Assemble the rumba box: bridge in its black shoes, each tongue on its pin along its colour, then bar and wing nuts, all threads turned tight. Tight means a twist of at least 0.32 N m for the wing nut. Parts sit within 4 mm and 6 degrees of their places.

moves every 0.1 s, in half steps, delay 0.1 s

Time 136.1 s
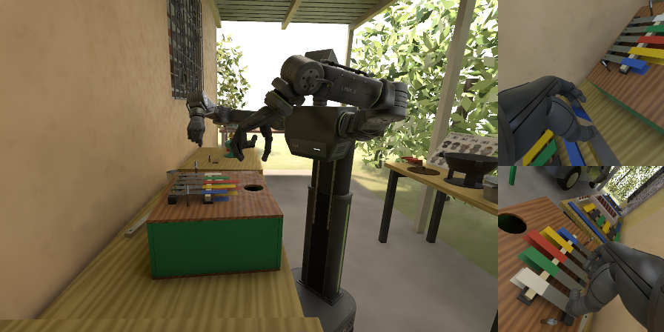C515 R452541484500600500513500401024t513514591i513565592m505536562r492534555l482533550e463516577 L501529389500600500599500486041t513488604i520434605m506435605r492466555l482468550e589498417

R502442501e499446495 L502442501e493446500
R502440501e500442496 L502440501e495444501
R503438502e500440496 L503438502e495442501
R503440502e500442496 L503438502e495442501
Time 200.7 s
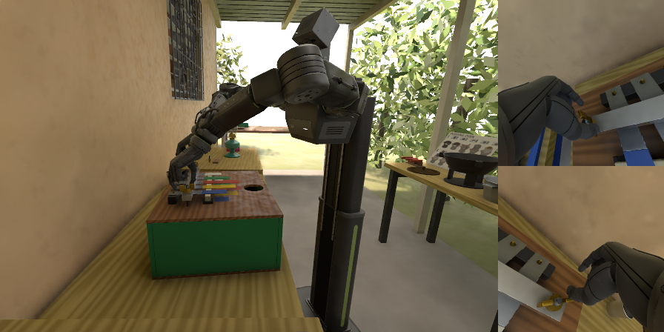C515 R435559498500600500400500494017t514521603i513564605m505536562r492533555l482533550e474488570 L451560420500600500589500545026t517488605i513436605m505464563r492467555l482467550e529486387

R530500504t496494501 L506498474
R531500499t497492501 L497498473t493500500
R528500491t498492501 L491500476t493498500
R527500486t499491501 L485500477t493496499
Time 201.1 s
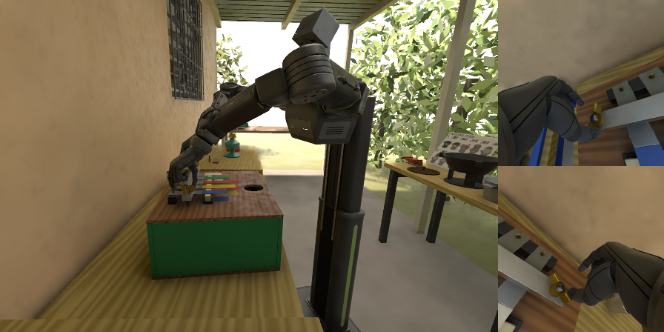C515 R439560499500600500400500494018t510519604i513564605m505536562r492533555l482533550e474488571 L452559417500600500589500545030t514492605i513436605m505464563r492467555l482467550e531486386

R522498478t500491501 L481500482t494495499
R515498474t502493500 L475498487t496493499
R508498470t503494500 L474498494t498492499
R502500469t504496500 L475498504t499491499
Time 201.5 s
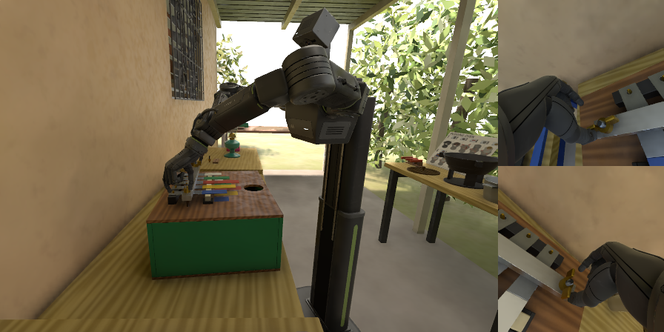C515 R442560496500600500400500494024t508513605i513564605m505536562r492533555l482533550e474489569 L449560414500600500589500545030t510492604i513436605m505464563r492467555l482467550e530487386

R496500472t505497500 L478498510t501491500
R488500477t506499500 L481498517t503491500
R482498483t507501500 L485498521t504492500e476500521
R479498488t507503500 L488500523t505493500e479496520
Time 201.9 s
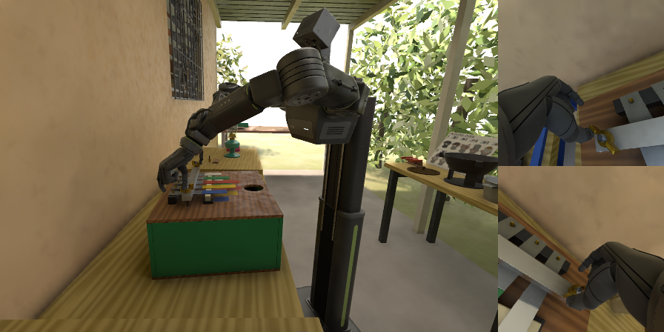C515 R441560492500600500400500494029t509509604i513564605m505536562r492533555l482533550e473489564 L445560415500600500589500545025t507487604i513436605m505464563r492467555l482467550e527487389

R476498493t506505500 L493500528t506495500
R475498499t505507500 L499500530t507496500
R474498505t504508500e499496497 L506500529t507499500
R475498511t502509500 L513498529
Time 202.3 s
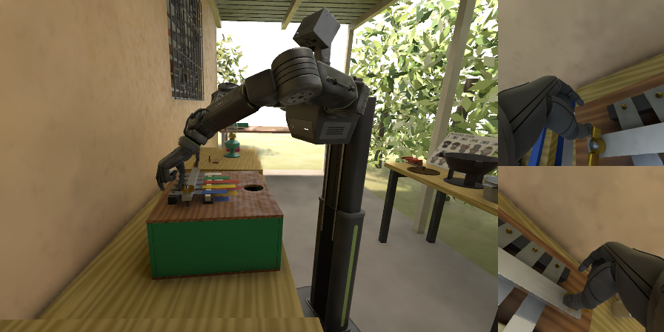C515 R437560490500600500400500494029t515508604i513564605m505536562r492533555l482533550e472489563 L443560419500600500589500545018t510480604i513436605m505464563r492467555l482467550e524487391

R478498517t501509500 L520500526t505504501
R484500523t499509500 L524500519t504505501
R488500528t498508499 L527500514t504507501
R496500530t497507499 L529500506t503508501
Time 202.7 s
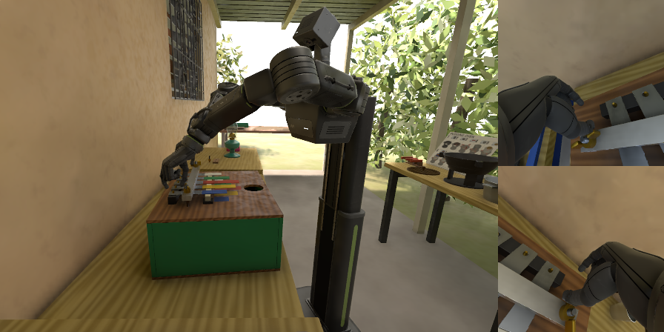C515 R433560492500600500400500494024t517514605i513564605m505536562r492533555l482533550e473489565 L446560422500600500589500545017t514479604i513436605m505464563r492467555l482467550e524486391

R503500530t496505499 L529500498t501509501
R510498529t495503500 L527498490t499509501
R518498525t494501500 L524498486t498508500
R523498520t494499500 L522498483t496508500
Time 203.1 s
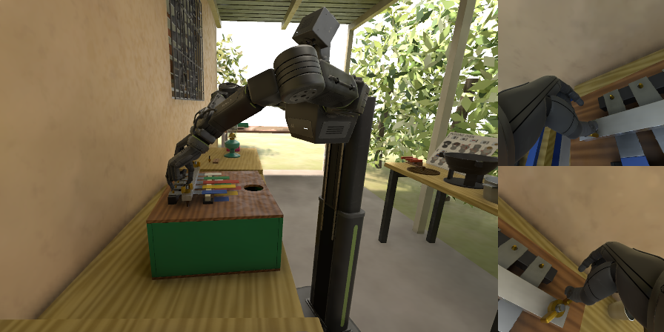C515 R433560496500600500400500494018t517519604i513564605m505536562r492533555l482533550e473489568 L449560422500600500589500545021t517483605i513436605m505464563r492467555l482467550e526486389

R527500514t494497500 L517498480t495506500
R530500508t494495500 L513498475t494504500
R531500502t495493500 L506498474t494503500
R532500498t496492500 L500500472t493502499
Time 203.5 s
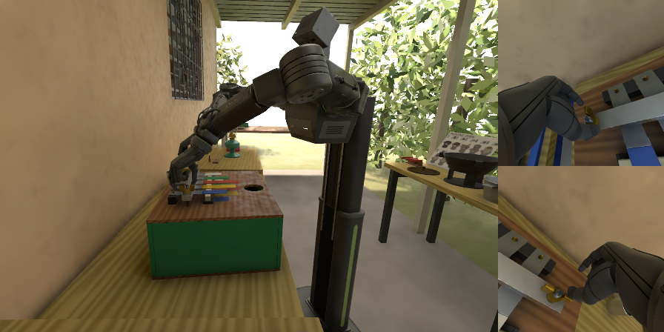C515 R437560499500600500400500494017t511521604i513564605m505536562r492533555l482533550e474489571 L452560419500600501589500545027t516489605i513436605m505464563r492467555l482467550e530486386

R528500491t498491501e498496492 L492500474t493500499
R525500485t500491501e495496481 L486500476t493498499
R520500477t501492501 L482498480t494495500
R515498471t503493500 L478498487t495494500
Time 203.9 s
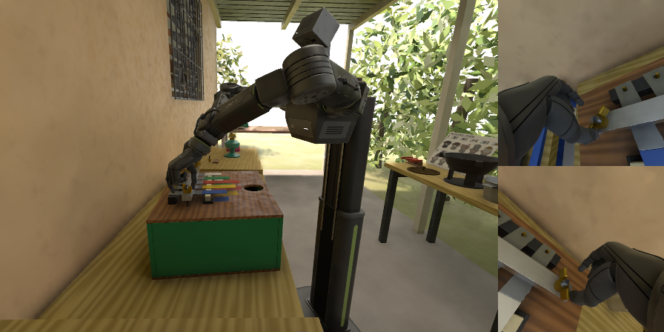C515 R441560498500600500400500494022t508515604i513564605m505536562r492533555l482533550e474488569 L451560415500600500589500545030t512493604i513436605m505464563r492467555l482467550e530487386

R508498475 L477498491t497492500
R506498482t505496500 Lt499491500
Rt506498500 Lt501490500
Rt506499501
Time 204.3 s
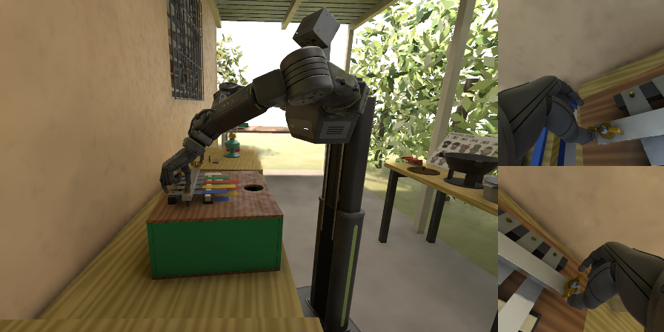C515 R442560494500600500400500494027t508511604i513564605m505536562r492533555l482533550e473489567 L447560414500600500589500545028t508490604i513436605m505464563r492467555l482467550e529487387

Rt506501501 Lt503492499
Lt503493499
Rt505502500 Lt504493499
R499500497t505503500 L500498500
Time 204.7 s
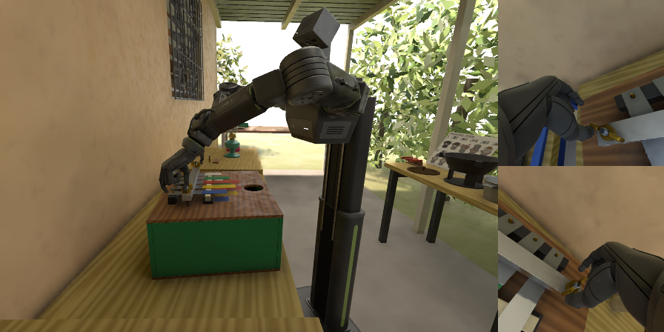C515 R442560494500600500400500494027t512511605i513564605m505536562r492533555l482533550e473489566 L447560414500600500589500545023t509485604i513436605m505464563r492467555l482467550e529487387

R496500491 L492498505t504496500
R493500484t504503500 L488498509
R491500483t503504500 L484500516t504497500e480496518
R492500486 L484500519
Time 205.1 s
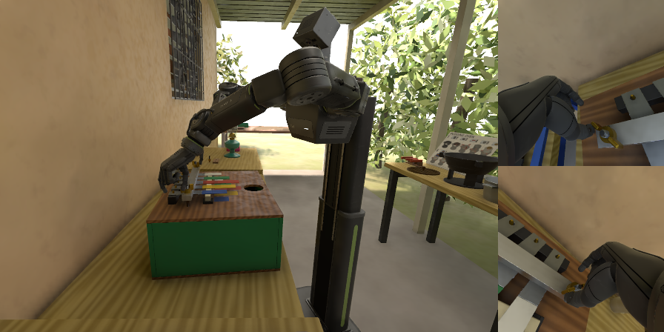C515 R442560492500600500400500494026t513512605i513564605m505536562r492533555l482533550e473489565 L446560414500600500589500545022t511484604i513436605m505464563r492467555l482467550e527487388

Rt503504500 L487498518t504498500
R498498496 L491498515
Rt502505499 Lt505499500
hold
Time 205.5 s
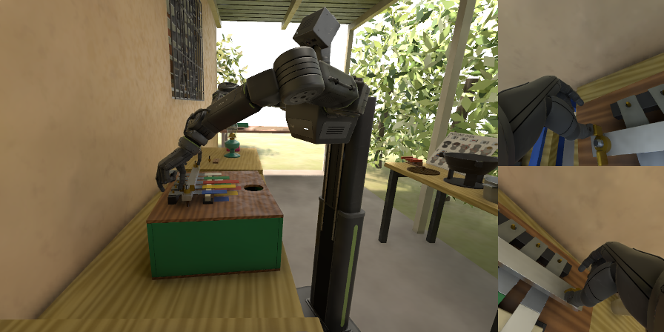C515 R441560491500600500400500494025t514513605i513564605m505536562r492533555l482533550e472489563 L444560417500600500589500545021t511483604i513436605m505464563r492467555l482467550e525487390

Lt505501500
hold
Rt501505500 Lt504502500
Lt503502500
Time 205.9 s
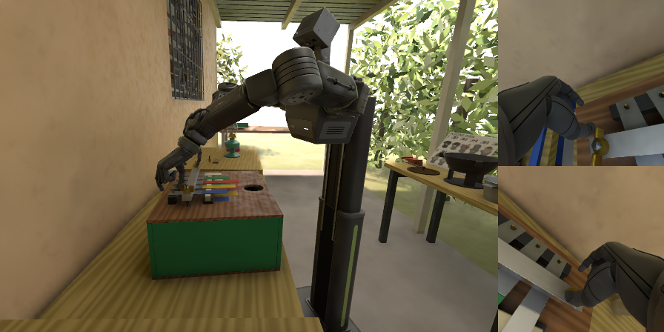C515 R441560491500600500400500494024t514514604i513564605m505536562r492533555l482533550e472489563 L443560417500600500589500545021t513483604i513436605m505464563r492467555l482467550e525487390

Rt500505500 Lt503503500
hold
Lt502504501
hold
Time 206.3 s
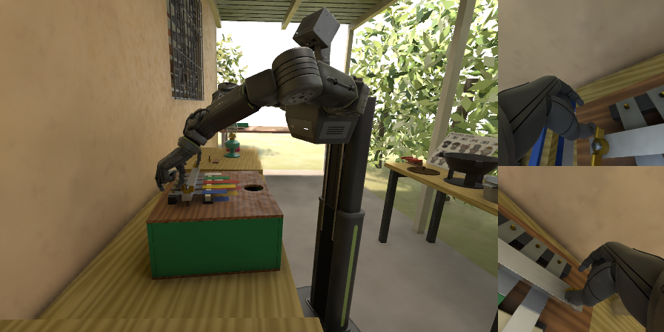C515 R441560491500600500400500494023t513514605i513564605m505536562r492533555l482533550e472489563 L443560417500600500589500545021t514483604i513436605m505464563r492467555l482467550e525487390

R501496503 L502496504t501504501
R502478501t500505499 L502478504
R502462504500494500500t500503499i500498500 L507462504t500499500i500502500
R504466505500462500500t499501500i499496501e511476532 L530468513500496500500t499495500i500504500
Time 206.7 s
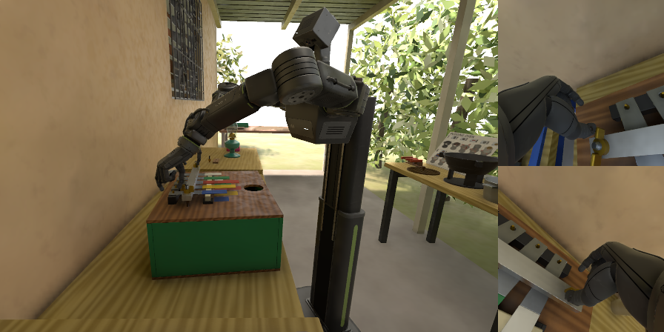C515 R440559491500600500400500494023t513514605i513564605m505536562r492533555l482533550e472489564 L443559417500600500589500545022t514484605i513436605m505464563r492467555l482467550e525486390

R508482510500424500500 L552486522499490502500i500504500
R510496511500396500500i500496500 L562502525500478500500i500504500
R512500512500384500500t500503500i501496499 L555506521500468500500t500497499m500500499l500500499e499496502
R512500512500380500500t500510499i501491498m500500499r500501499l500500499 L536506514500472500500t500491498i500509498m500500498r500499498l500500498
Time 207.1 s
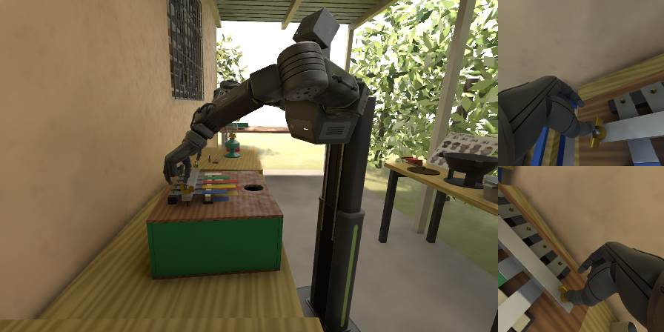C515 R441555492500600501411501455020t513515605i513559606m506536562r492533555l482533550e476486574 L451556420499600500586500551015t513480605i513440605m505464563r492467555l482467550e528484388

R509500512498380499500t500505500i500497500m500500501r500501500l500500501 L518508508498482499500t500499500i500501500m500500499r500499500l501500500
R504498509497384501500t500501500i500501501l500500501 L508514502t500494499i500506499m500500499r500500499l501500500
R503496506497388501500t500506499i500495499m500501500l500500499e501544514 L504522500t500504501i500497501m500500501r500500501l500500501
R504496505496386500500t500500499i499500500m500501500l500500499 L503526499
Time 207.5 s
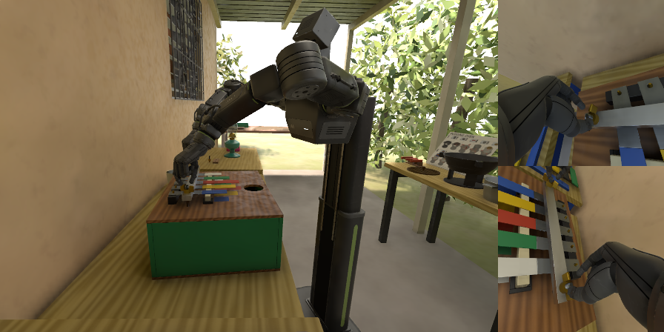C515 R443556494501600502457502410013t513521604i513556605m506536563r492534555l482533550e478486579 L454558422500600500580500560007t513474604i513446605m505464561r492466555l483467550e526485389

R507496504496382500500t500501500i500501500l500501500 L503526499500502500500t499503501i499498501
R509496505494378499500l500500501 L503520499500526500500t500497500i500503500
R510496503496376500500e475546436 L503510499500564500500t500499500i500501500e532500473
R511498502497376498500r500499500e471532415 L504504498500594500500i500501500e544496465
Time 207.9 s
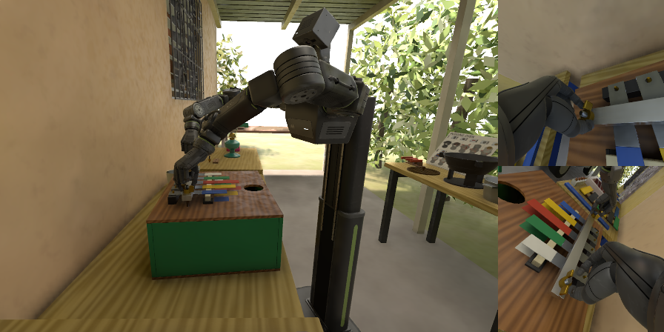C515 R443556495500600502520502402011t513523604i513556605m506537562r492534555l482533550e476497575 L453562422500600500584500554010t513476604i513444605m505464562r492466555l482467550e528486388

R510498499498376499500t500498500i499502500e470510398 L505500496502612501500e551502461
R508502498498392499500e474490399 L505500496502616501500e545504466
R505506499500416500500e481466407 L504498498502614501500e533514475
R502510501500446500500e488462426 L500496500501610503500t499501500e517512487
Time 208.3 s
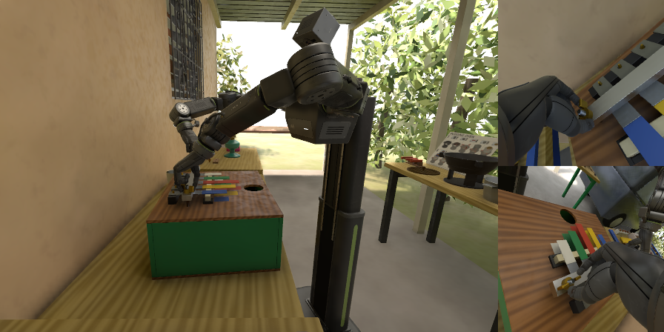C515 R444556495500600500576500435014t512521604i512557605m506537562r492533555l482533550e471497561 L454563421502600500600498497011t514477605i512443606m505464562r492466555l482467550e535487382

R500518504502472501500e494476452 L497494501501606503500t498501500e512552488
R500522504 L496494502502606504500
R502526504 L499494502502610504500t497500500i500502499
R503522502500510500500t500501500i500499500 L501494503505616503500i500502499
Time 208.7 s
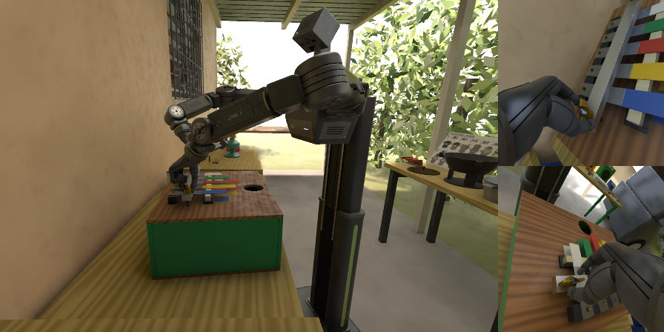C515 R444559495500600500586500449014t512521604i512558605m506537562r492533555l482533550e471494555 L454562421502600498581498441012t515478605i512443606m505464562r492466555l482467550e536495381

R503516502500542500500t501506499i501494499m500499499l500500499 L501496503505620503500
R502508504500578500500t500501500i500499500m500499500l501500500 L501496505506610501500t495500500
R502502504499602502500t501506499i501494499m500500499l500500499 L501494505504578500500t495500499
R502498504499612502500t501511497i502489497m500500497r500500498l500500498 Lt494500499
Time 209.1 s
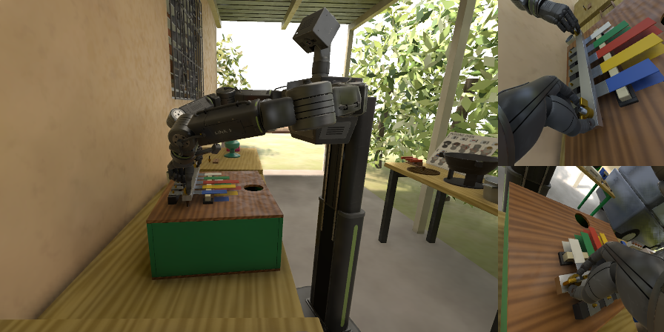C515 R444562495500600501570501429010t513523604i513555605m506536562r492533555l482533550e472494564 L453562421500600499531499405011t515478605i512444605m505464562r492466555l482467550e529504387

R503496502497616501500t501514496i502486495l501500498 L502494504502516501500
R504496500497618501500t502511497i502488496m500500497r500500497l501500498 L502496504
R502496501497618501500t502508498i501491497m500500497l501500498e520442537 Lt498494499i501504500
R503496499497612501500t502506499i500493498r500500498l500500498e514420504 Lt499489498i501509498m500500498r500500498l500500498
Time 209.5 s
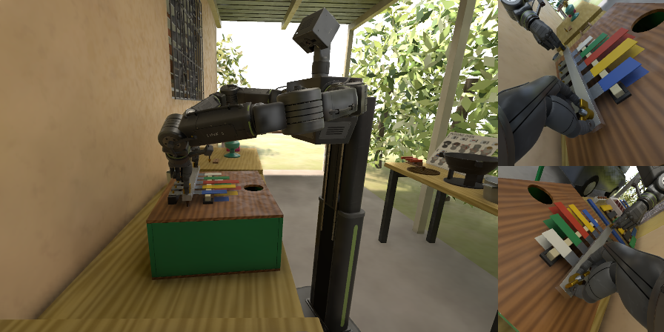C515 R444562495500600502522502402006t511526603i514553605m506537559r492533553l483533548e475490574 L454562421500600500520500402012t514479604i512445605m505464562r492466555l482467550e528504388

R503496499495592501500t502505499i500494499m500500497r500500498l500500498 Lt500485496i502513496m500500497l501500498
R503496499495574501500t502504499i500495499r500500498l500500498e508398444 Lt499488497i502510497r500500497
R503496502497560498500t502503500i500497500l500501499e505428452 Lt498493498i501506498m500500497l501500498
R506498501499556497500t502503500i499498500r499501499e501486491 Lt497495499i501504499r500500498
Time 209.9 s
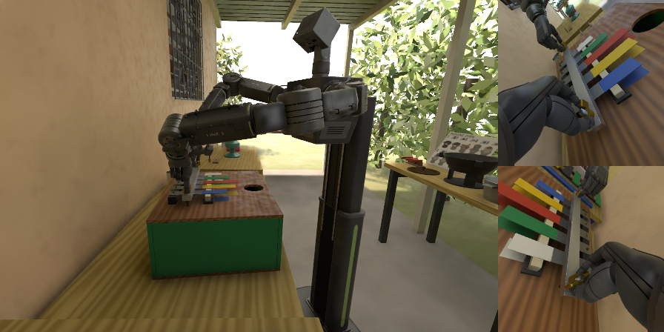C515 R444562495499600501467501406007t512525604i514553605m506537555r492533550l482533545e477475572 L453562421500600500520500402007t516475604i513447605m505464560r492466553l482467548e527504388

R507498500499568497500t502502500i499499500m500500501r499502500e496556537 Lt497497499i501502499m500500497r500500498l500500498
R502498501499586502500i500497499m500500502r500501501l500500501e492596549 Lt496498500i500502500
R498496503497578505500i500497499m500500503r500500502l500500502 Lt497498500i500501500m500499500r500499499
R496494502497552505500t505501500m500500503r500500502 Lt497499499m500500502r500499501l500500501
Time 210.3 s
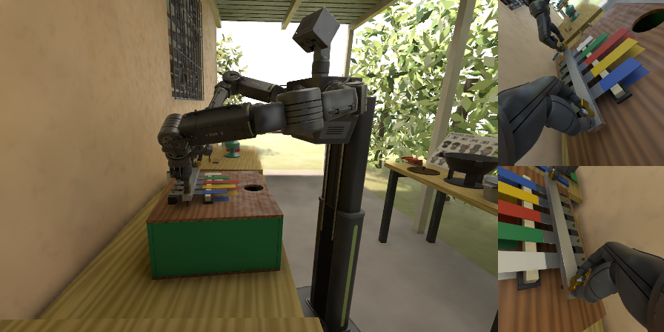C515 R445562495502600501436502423007t508526604i513554605m506537556r492534550l482534545e477478574 L453562421500600500520500402009t516476604i513446605m505463556r492466551l482467546e528504388

Rr500500502l500500502 Lt497498499i500499500
R499496502499510502500i499498500m499500502 Lm500500502r500500502l500500502
Rt504500500i499501500r500500501 Lt497499500m500500502
Rm500500502r500500501l501499501 Lt497500500
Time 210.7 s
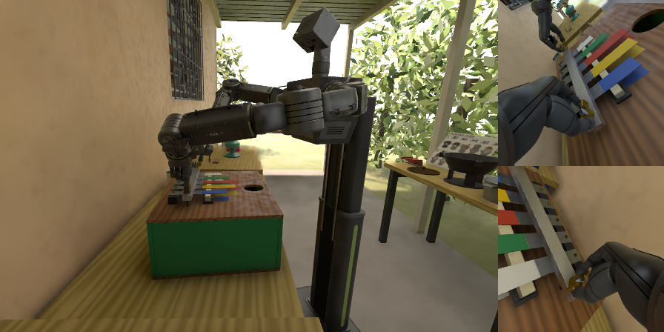C515 R444562495500600500421500439008t508524604i513553605m506536559r492534553l482534548e477484576 L453562421500600501520501402009t516476604i513445605m506463558r492465552l482467547e528504388

Lm500500502r500500501l500500501
R501496503500510500500r500500501 L502498501500508500500
R502498501500536500500 L502498501500526500500
R503498499500560500500 L501498503500544500500e459502538
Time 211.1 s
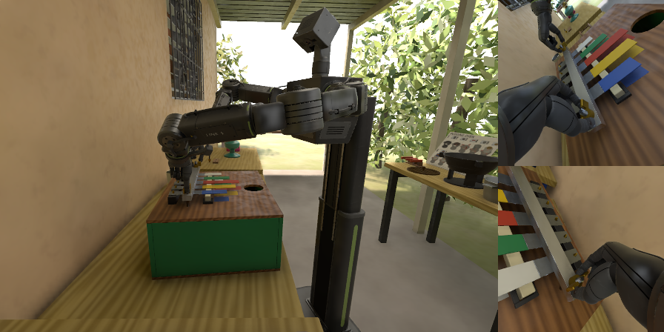C515 R444562495500600500419500442009t508524604i513554605m506536561r492534554l482533549e477485576 L453562421500600501518501402010t516476604i513445605m506464560r492466553l482467549e527504388

R503498499500578500500 L501500503500554500500e450494549
R500498500500584500500 L502498504500552500500r500500501
R500498500500588500500e480508435 L502498504499536502500e462490536
R502498501500578500500e483498430 Lt494499500
